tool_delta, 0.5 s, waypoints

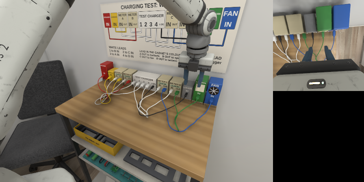R 213 264 509, 9 99 15, 86 0 -51, 41. Base. Camera 398, -2 50 87, 100 5 0

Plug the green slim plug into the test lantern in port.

R456468438500499500519 B500500500
